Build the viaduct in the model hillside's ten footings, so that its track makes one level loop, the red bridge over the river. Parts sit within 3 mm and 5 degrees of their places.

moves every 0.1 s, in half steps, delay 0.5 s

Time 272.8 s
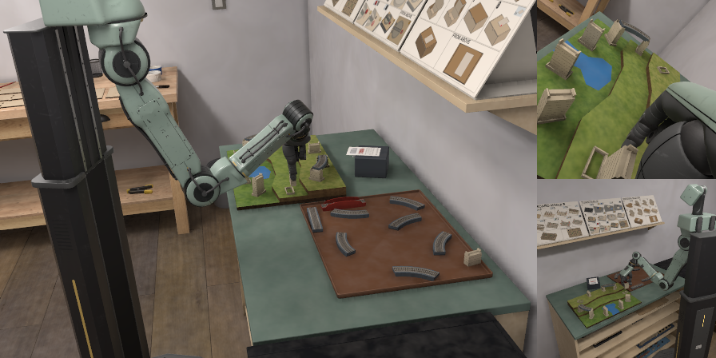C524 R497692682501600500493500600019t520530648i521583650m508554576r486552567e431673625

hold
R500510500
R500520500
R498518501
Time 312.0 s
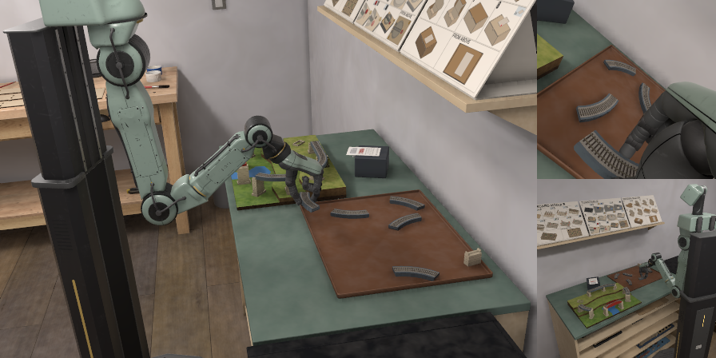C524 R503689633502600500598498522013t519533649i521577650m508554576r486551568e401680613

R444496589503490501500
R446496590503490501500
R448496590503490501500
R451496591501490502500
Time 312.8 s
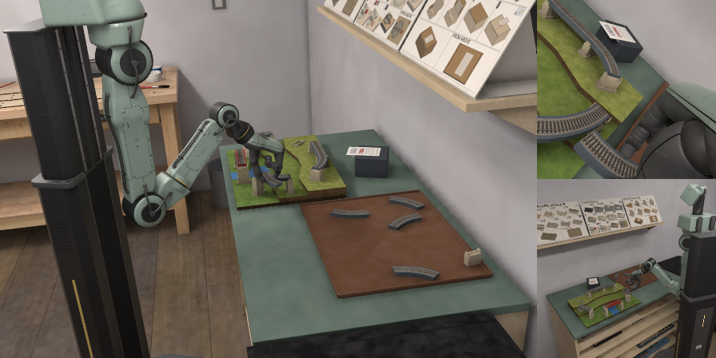C524 R477687670503600501593497536013t519533649i521577650m508554576r486551568e395680611

R473514555
R484522536503496501500
R493516519
hold
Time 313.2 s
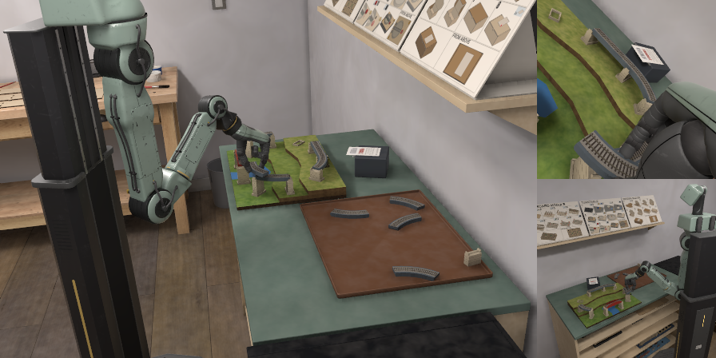C524 R467686690502600501590497542013t519533649i521577650m508554576r486551568e399680617

R500500500500500500500
hold
hold
R499512498
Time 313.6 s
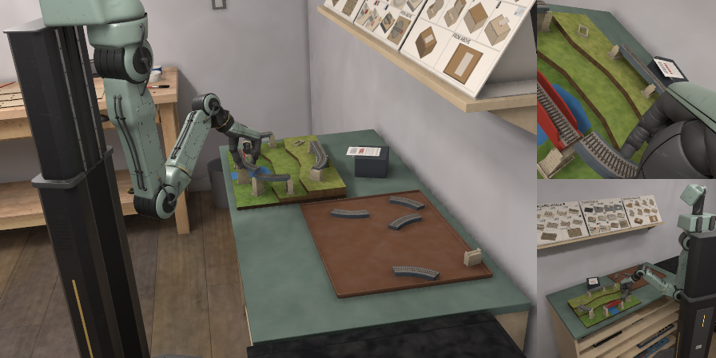C524 R461690701502600501589498546013t520533649i521577650m508554576r486551568e400680619

R499522498502498499500
R497522499
R497514499
R500508500
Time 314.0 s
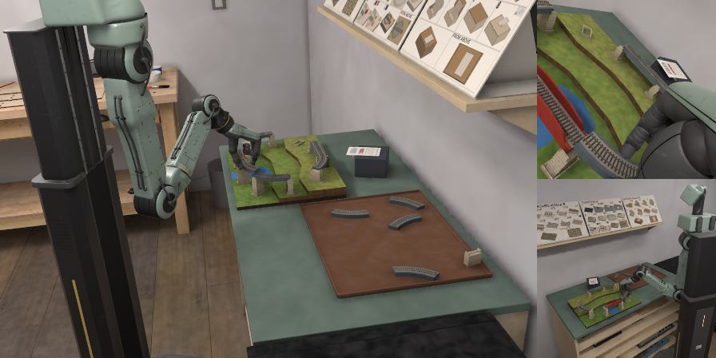C524 R461690702502600501589498546013t519533649i521577650m508554576r486551568e400680619

hold
hold
Rt501510498i501490498r500501500
R500502500t500503499i500497499r500501500
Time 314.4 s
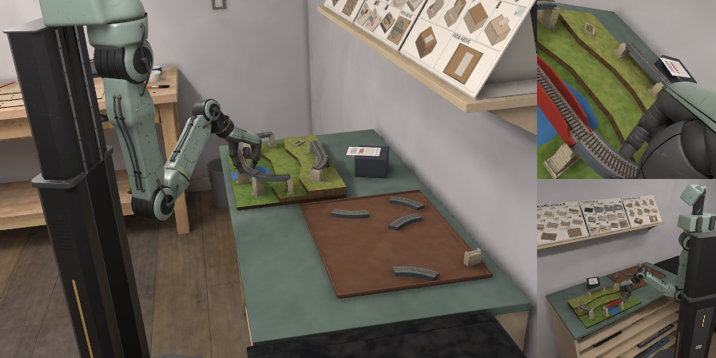C524 R461694701502600502588497547013t519533649i521577650m508554576r486551568e398680616

Rt500499500i500500499r500499500
Ri500501500r500499500
Rt500499500
R500498500i500501500
R500494500t500497500i499502500
R502486499t500494500i499507500m500499503r500499503
R506470498500502500500m500498505r500499506
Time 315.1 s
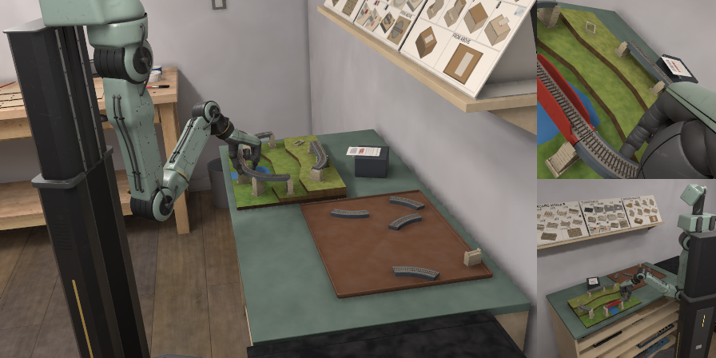C524 R461695702502600502588497547015t519532649i520578650m508554576r487551568e398680616

R515454493500506500500t500497500m500499509r500499506
R544458480500516500500m500500507r500499507
R573472465501528502500t500501500m500501505r500499506
R589486455503534501500m500500503
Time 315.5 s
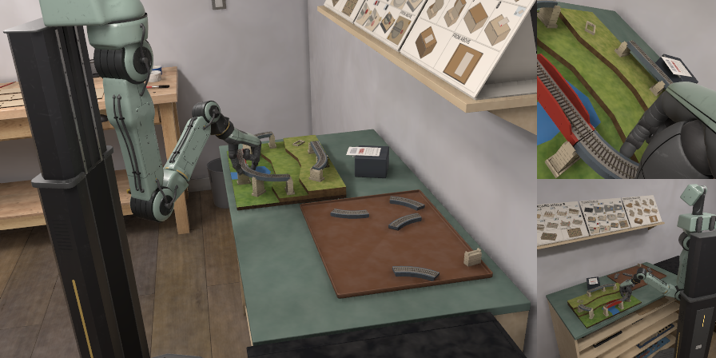C524 R461694701502600502588497547018t519530649i520580650m508554576r486551568e399680617

R594498454502534499500m500500503r500500502
R594504452502534499500r500500501
R592506452502534499500m500500502r500500501
R591508450502534499500
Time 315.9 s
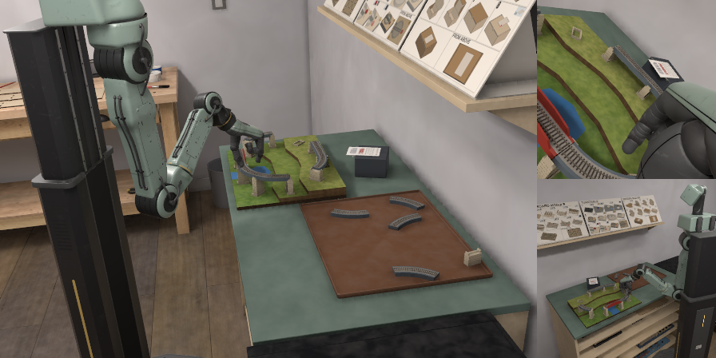C524 R468686698502600502592497538025t519525649i520586650m508553585r487549576e403679623

R593510450502536499500
R593510450501536497500
R591508449501534497500
R590508447501534497500
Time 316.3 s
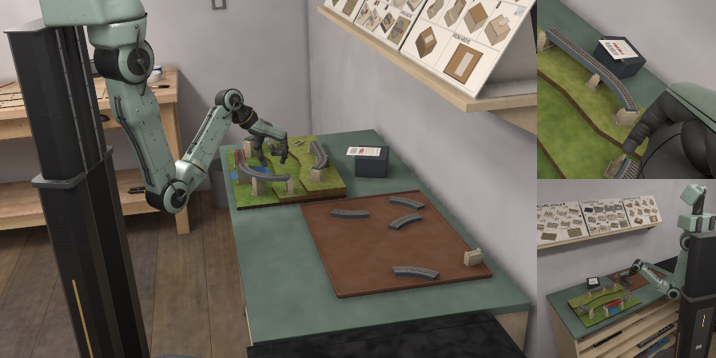C524 R489685688502600504599498513024t519526649i520586650m508552588r487548579e411678627

R590508447501534497500
R590508447501534497500
R588508447501532497500
R588508445503532497500
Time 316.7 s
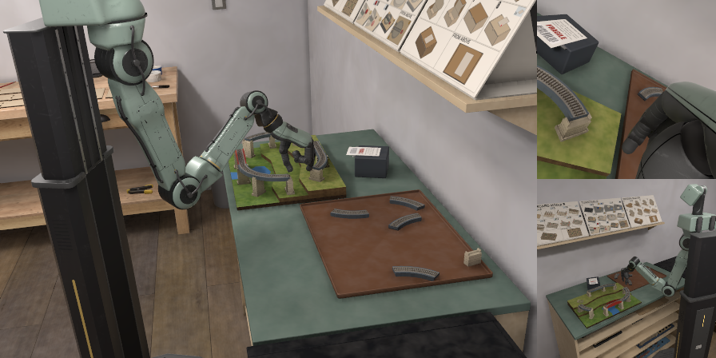C524 R509687677502600506599499486023t519526649i520586650m508552589r487548580e420676630

R589508443503534497500
R586508441501534497500
R586508441501534496500
R586510441501534496500
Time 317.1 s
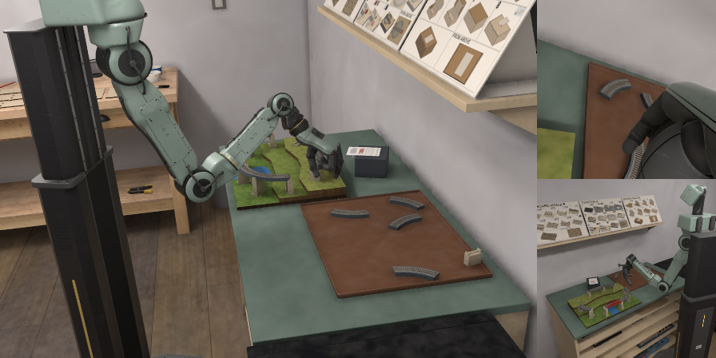C524 R529689665504600507592499461023t519526649i520586650m508552589r487548580e432671632

R585512442501532496500
R581518443501530496500
R577526444501530496500
R565536452501526497500
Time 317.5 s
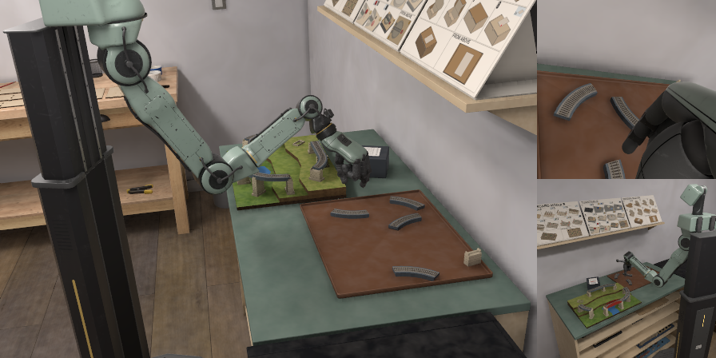C524 R549691652506600508580500439023t519526649i520586650m508552589r487548580e446665632

R553546462501520497500
R534550475499514496500
R515548489499508496500
R505532496
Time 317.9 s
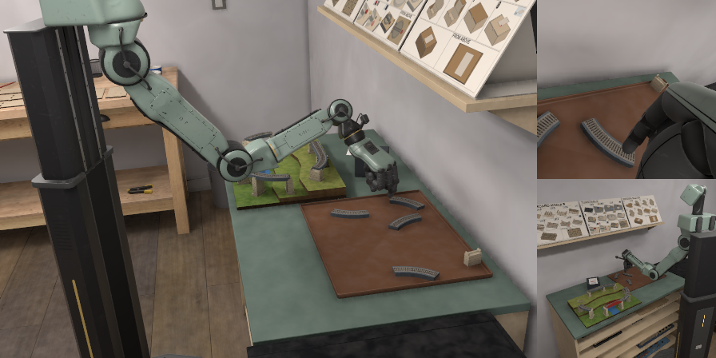C524 R568694639510599507563500422023t519526649i520586650m508552589r487548580e461655632

R500512500
hold
hold
R500514500
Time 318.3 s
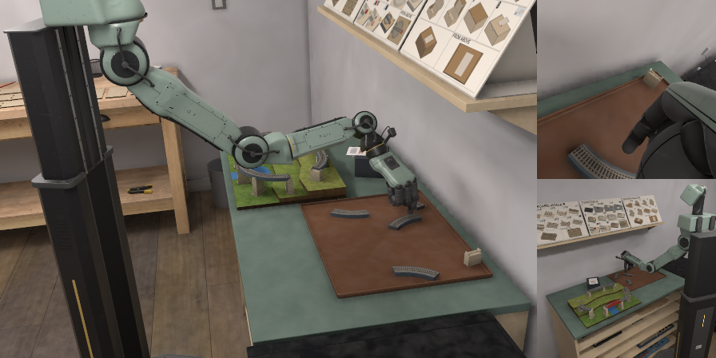C524 R578704632511599506551500414023t519526649i520586650m508552589r487548580e469647631

R500526500502498499500
R500526500
R500520500
R500510500
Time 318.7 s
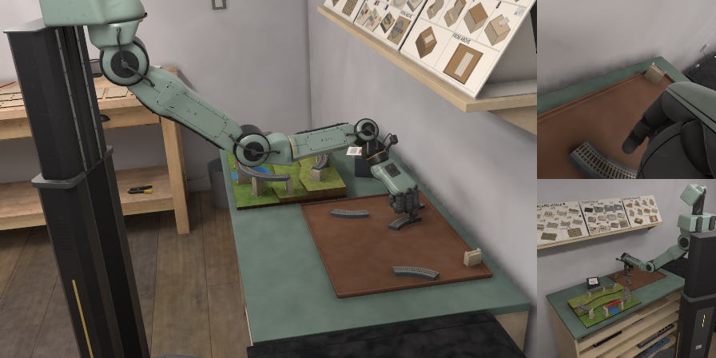C524 R578707632512599506550499414023t519526649i520586650m508552589r487548580e469648631

hold
hold
hold
Rt501504500i501495500
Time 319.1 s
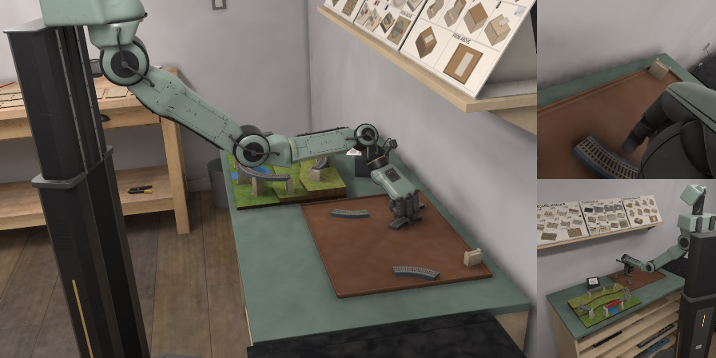C524 R578712632512599507551500414023t519526649i520586650m508552589r487548580e469647631

Rt501505500i501493500
hold
Rt500505500i500494500
R501504496t500505500i500494500
Rt500506500i500494500
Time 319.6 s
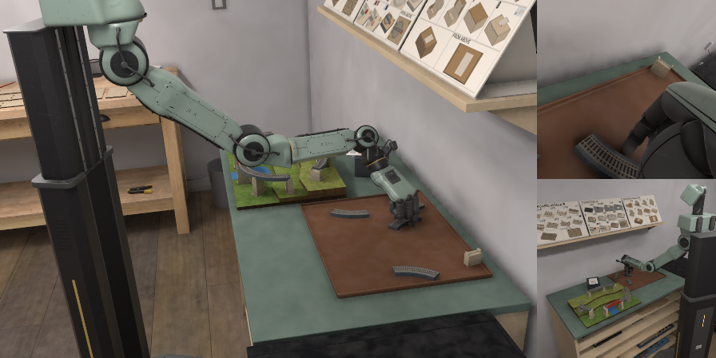C524 R578712632512599507551500414023t519527649i520586650m508552589r487548580e469647631

R499506498t500502499i500497499
Rt501507498i501494498m500500499r500500499
Rt501512497i502490497m500500496r500500496
Rt501515496i502487496
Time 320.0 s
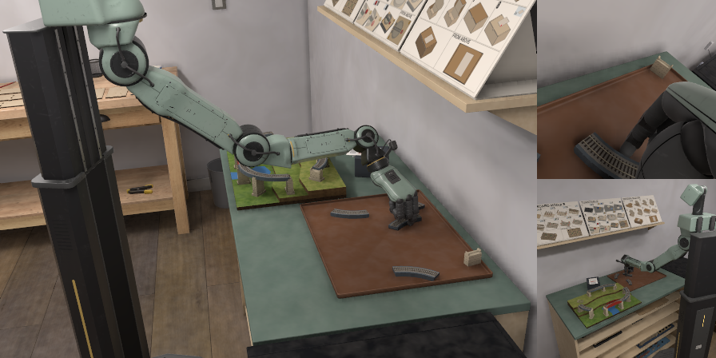C524 R578712632512599507551500414016t519530649i521578651m508552589r487548580e469647631

Rt501515497m500500496r500500496
Rt501514497m500500496r500500497
R500504500m500500496r500500497
Rm500500496r500501497
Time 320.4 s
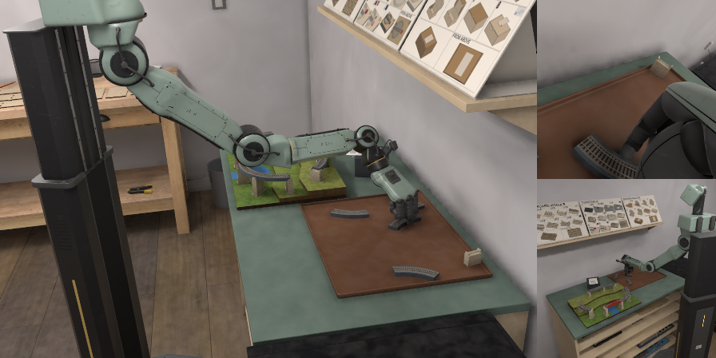C524 R578712632512599507551500414014t519530649i521575650m508552589r487548579e469647631

hold
R498490501m500500496r500501497
R498464501
R493438511m500501497r500501497
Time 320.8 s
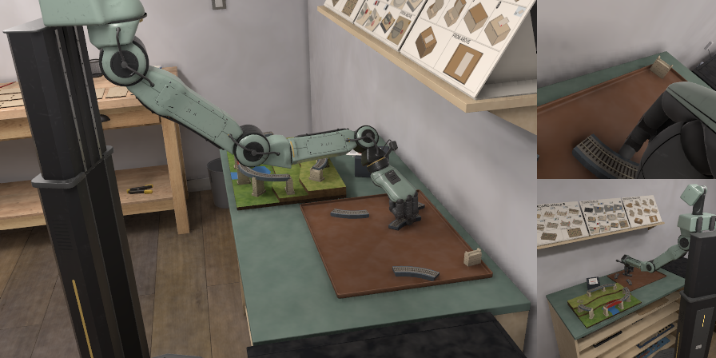C524 R578712632512599507551500414013t519531649i521575650m508553583r487549574e469647631

R481422527500496500500
R466426544500494500500
R451440564498492501500t502514497m500501499r500501499
R442460575498488501500
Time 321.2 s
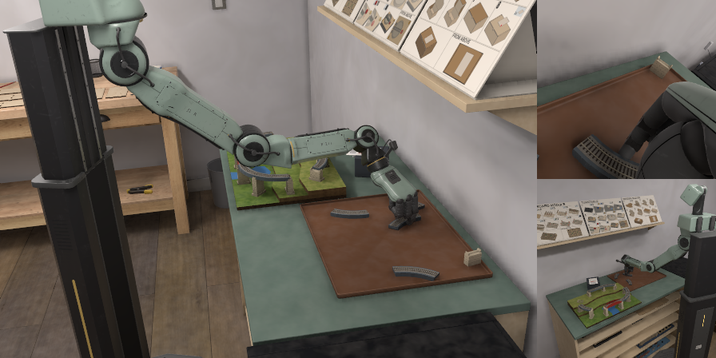C524 R578710632512599507551500414013t519531648i521575650m508553578r487550570e468648631

R437476580501488502500
R433488582501488502500
R434492584501488502500
R431496582499488503500
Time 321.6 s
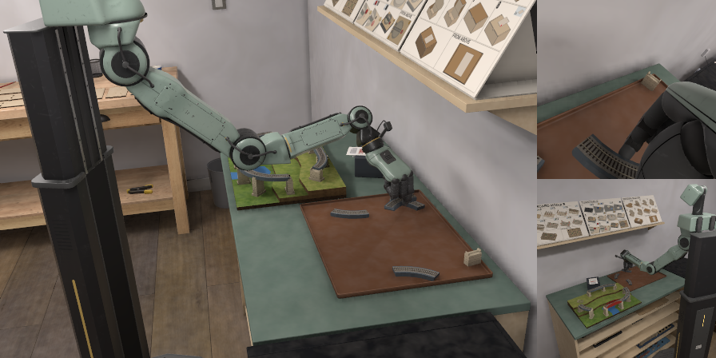C524 R573694639513599507554499416014t519531648i521575650m508554576r487551568e463653634

R431496582499488503500
R431496582501488502500
R431494580501488502500
R431494580501488502500
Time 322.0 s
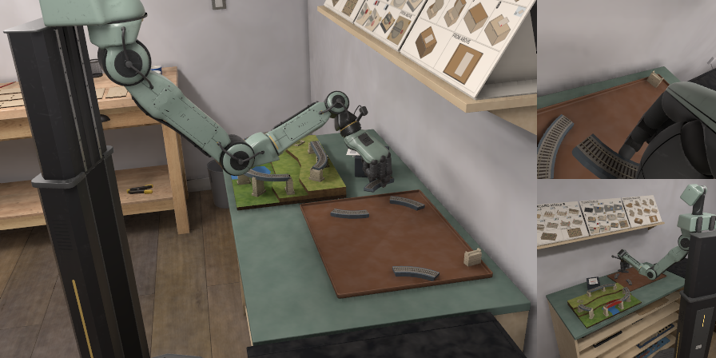C524 R558689656512599508561499421014t519531649i521575650m508554576r487551568e453658640

R430496578501488502500
R428496579501488502500
R428494579500488500500
R428494577500488500500
